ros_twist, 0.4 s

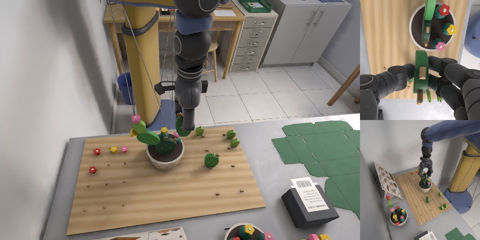R 332 -727 276, -1 3 -100, -39 92 3, 10, tips 0 -17 176, 15 16 178, -15 15 178. Base. Camera 411 -1126 740, -15 65 -75, 96 28 4

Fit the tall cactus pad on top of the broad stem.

twist: {linear: {x: -0.129, y: -0.021, z: -0.055}, angular: {x: 0.03, y: 0.01, z: 0.10}}
gripper: {position: 0.000}
thumb: {thumb_x: 0.000, thumb_y: 0.000, thumb_z: 0.000}
index: {index_x: 0.000, index_y: 0.000, index_z: 0.000}
middle: {middle_x: 0.000, middle_y: 0.000, middle_z: 0.000}
cmd_vel: {linear: {x: 0.000, y: 0.000}, angular: {z: 0.002}}
